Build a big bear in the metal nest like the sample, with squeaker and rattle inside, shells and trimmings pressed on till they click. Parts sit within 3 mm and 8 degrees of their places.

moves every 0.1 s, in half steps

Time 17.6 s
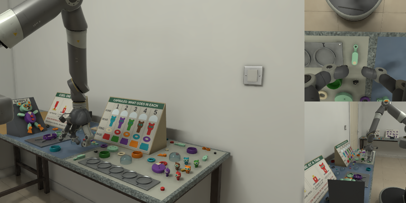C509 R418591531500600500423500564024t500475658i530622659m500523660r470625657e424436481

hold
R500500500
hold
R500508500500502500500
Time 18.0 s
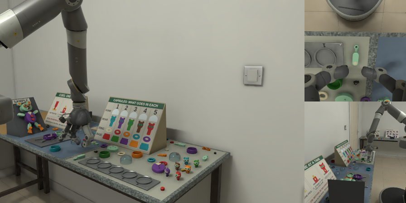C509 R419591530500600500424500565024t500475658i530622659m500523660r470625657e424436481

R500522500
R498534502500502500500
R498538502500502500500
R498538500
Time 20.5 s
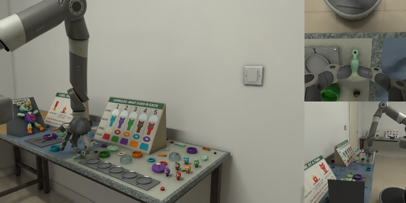C509 R418602531501600500425500566010t500481658i530617663m500514661r470617663e424443489

R500478500
R502478498
R502480500
R500486500
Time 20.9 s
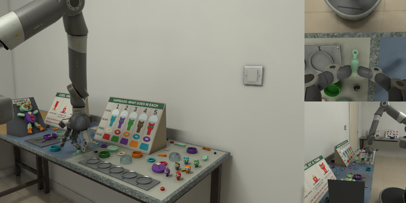C509 R418597530501600500425500566010t500481658i530616663m500515661r470616664e423439486

R500494500
R500498500
hold
hold
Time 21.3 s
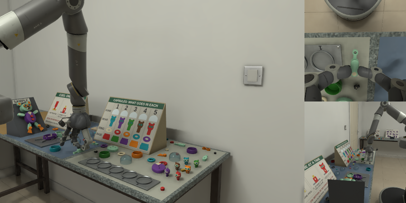C509 R418596531501600500425500566010t500481658i530616663m500515661r470616664e423439485

R495492505500498500500
R487484514500494500500t500501500i500499501m500497498r500499501
R475484528500486500500e499500504
R464488545500480500500e497506516
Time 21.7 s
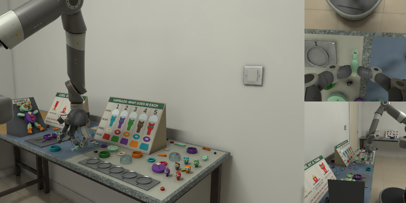C509 R414593535501600500420500561010t500480658i530616664m500514660r470616664e423438486

R451492561500474500500
R441494571500470500500
R437498574500468500500
R437498574500466500500
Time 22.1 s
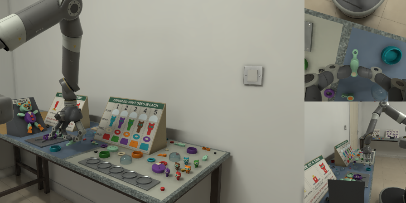C509 R403592549501600500410501543010t500480658i530615664m500514660r470616664e419442495

R439500575500466500500
R438500577502466500500
R437500574502468500500
R437500574502468500500
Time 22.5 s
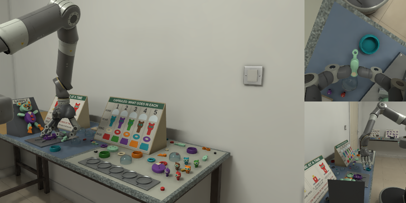C509 R387592568500600500401500515010t500480658i530615664m500514660r470616664e414448506

R439498575500466500500e478538547
R439500575500466500500
R437500574502468500500
R437500574502468500500
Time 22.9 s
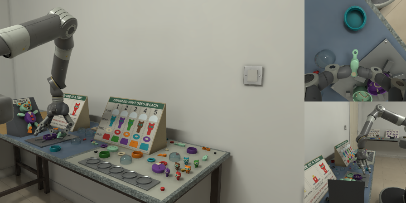C509 R373592585500600500401500489010t500480658i530615664m500514660r470616664e407456517

R437498574502468500500
R439500575502468500500
R439500575500466500500
R442502569500468500500
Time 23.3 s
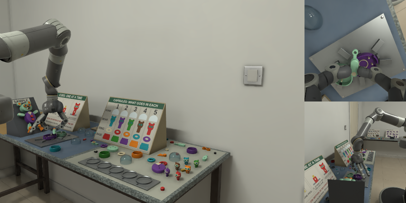C509 R359592601500600499407500464010t500480658i530615664m500514660r470616664e397466527

R462502546502480500500
R482500521502490500500
R489498516502492500500
R480502523502490500500e486522512
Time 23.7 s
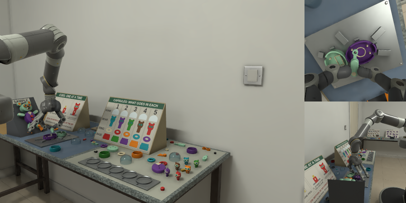C509 R354592607500600500411500455010t500480658i530615664m500514660r470616664e391471531

R472512534502486498500
R472516536502486498500
R482510521500490500500
R495502507
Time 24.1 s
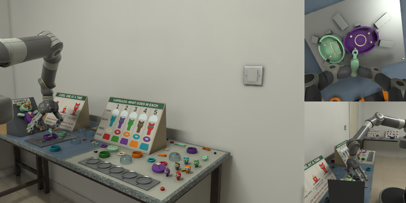C509 R349595613500600500415500447010t500480658i530615664m500514660r470616664e385477535

R500500500
hold
hold
hold
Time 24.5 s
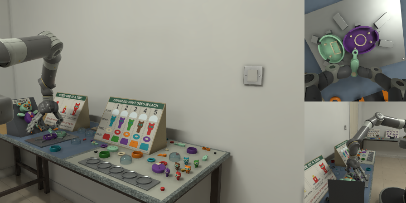C509 R349595613500600500415500447010t500480658i530615664m500514660r470616664e385477535

R502500498
R502502498
R500506500
R500508500
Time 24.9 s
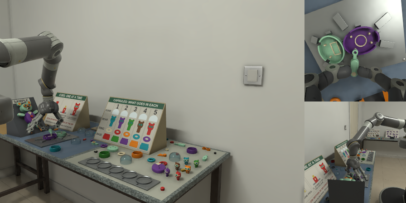C509 R349596613500600500415500447010t500480658i530615664m500514660r470616664e385478535

R500510500
R500510498
R500510498
R500510500
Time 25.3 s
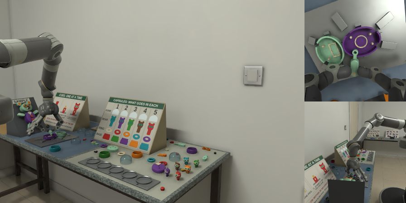C509 R349598613500600500415500447010t500480658i530615664m500514660r470616665e385479535

R500510500
R500508500
R500506500
R500504500
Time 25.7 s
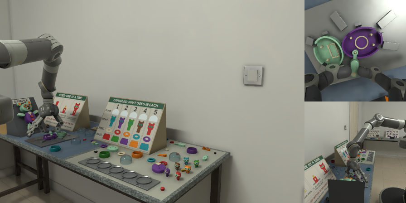C509 R349599613500600500415500447010t500480658i530615664m500514660r470616664e385480536

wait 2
Rm500499500
Rt500500501m500499500
Rt500498500m500502500
Rt500497500m500503500
Rt500495500m500505500
Rt500495500i500503498m500507500r500503498
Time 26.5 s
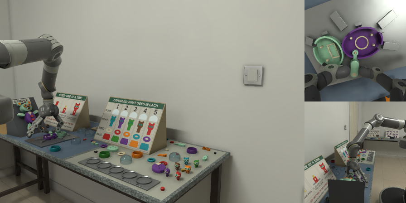C509 R349600613500600500415500447018t500477658i530616664m500518660r470616664e385480536

Rt500497500i500506496r500506495
Ri500507495r500506495
Ri500505496r500505495
Rt500501500i500503497r500504497
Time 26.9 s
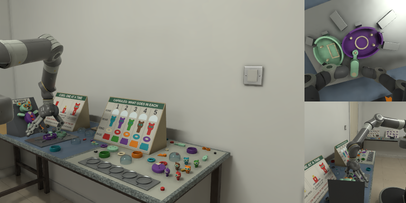C509 R349600613500600500415500447024t500475658i530623659m500522660r470622659e385480536

Rt500501500
Ri500502498
Ri500504496
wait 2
R500488498t500498500i500503497m500502500
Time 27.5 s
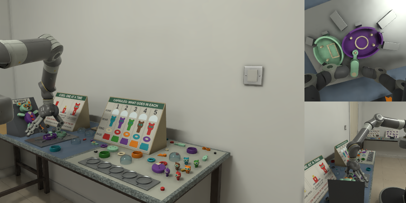C509 R349600613500600500415500447023t500476658i530622660m500522660r470624657e385480536

R501474496
R498460488500498500500r500500499
R496456473
R493462448500498500500i500503497r500501499
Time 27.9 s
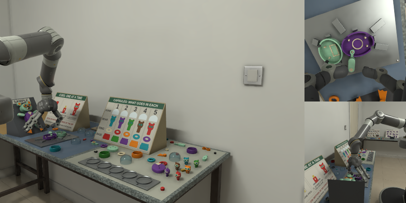C509 R348591609500600501416501446027t500474658i530621661m500524660r470624657e387473533

R490474427e531448473
R493486444498498500500e523470482
R496496473i500503497e510486491
R497498481
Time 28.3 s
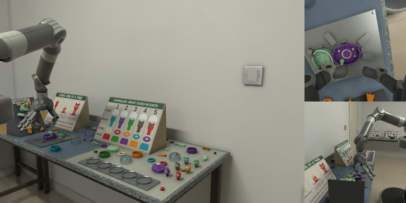C509 R347588599500600501416501445027t500474658i530619662m500524660r470625657e391465529

R497496469i500503497
R494492454500498502500i500503497
R493490448i500503497
R496494465498498500500i500503497
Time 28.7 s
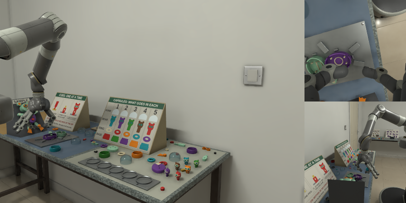C509 R345587589500600501417500444027t500474658i530616664m500524660r470625657e394459526

hold
Ri500505496
Ri500506495
hold
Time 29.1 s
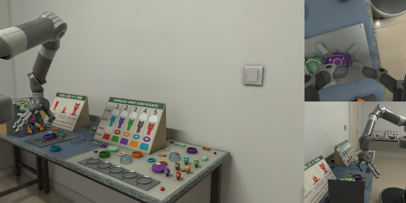C509 R346587588500600500417500444027t500474658i530618663m500524660r470625657e394458526

Ri500505496 B507500500
Ri500505496 B518500501
Ri500505496 B531500503
Ri500503497 B542500504
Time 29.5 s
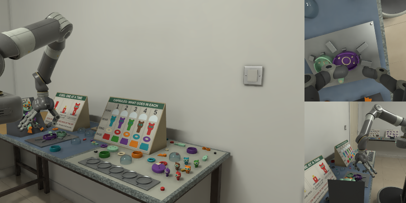C509 R352587595500600500417500444027t500474658i530623659m500524660r470625657e398458531

B550500504
B556500504
B560500505
B562500505
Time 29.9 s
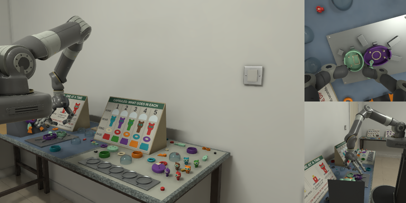C509 R368587614500600500418500443027t500474658i530624657m500524660r470625657e414458549

B560500505
B555500505
B548500504
B539500503
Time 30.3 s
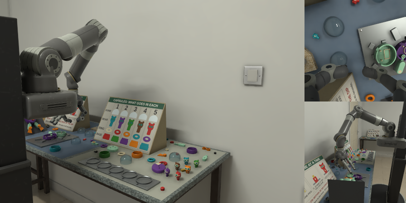C509 R382587631500600500419500442027t500474658i530624657m500524660r470625657e430459568

B528500503
B515500502
hold
hold
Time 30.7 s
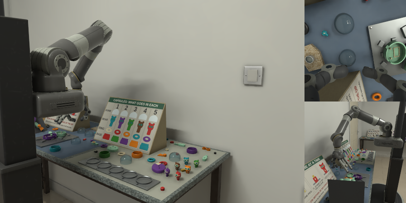C509 R385587635500600500419500441027t500474658i530624657m500524660r470625657e435459574

hold
hold
R505496493500498500500t500498500m500502500 B500500500
R512494480498494500500
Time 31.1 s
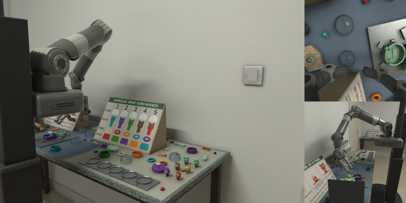C509 R385586633500600499420500440029t500473658i530624657m500525660r470625657e435458573

R524496466498488498500t500498500
R534500453498482498500
R545502437496478497500
R551504424495474495500
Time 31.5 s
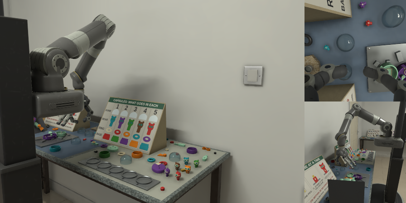C509 R394586622503600498430500429031t500472658i530624657m500526660r470625657e440453568

R556504420495472495500
R556504420495472495500e535474463
R556504420495474495500
R556506422497474495500
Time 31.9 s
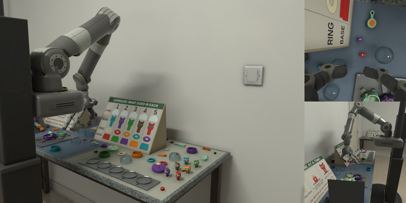C509 R407588604507600496447500415031t500472658i530624657m500526660r470625657e447446560

R554506420497472495500
R551506424495474495500
R535504451497484495500
R516502478498492498500
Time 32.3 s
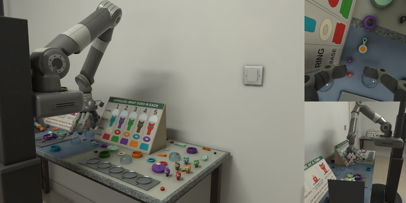C509 R416589590511599496461500408031t500472658i530624657m500526660r470625657e450440553

R511502482498494498500
R518504475498492498500
R524512468498490498500e509500493
R522520467498488498500e509506497
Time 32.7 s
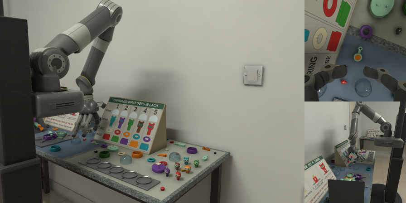C509 R420591584512599496468500405031t500472658i530624657m500526660r470625657e451439551

R514516478e504504501
R503506492500498498500e500502502
Re500500502
hold
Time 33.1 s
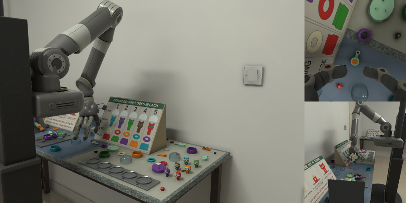C509 R421592582513599496470500405031t500472658i530624657m500526660r470625657e452440551

R500502500
R500514500500502500500
R500526500500506500500
R500536500500506500500
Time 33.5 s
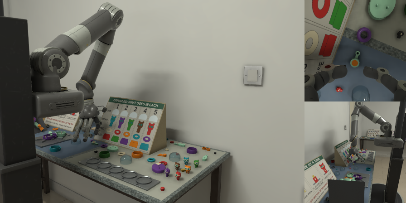C509 R421596582513599496468500405031t500472658i530624657m500526660r470625657e452442554

R500540500500506500500
R498536498
R500526500
R500516500
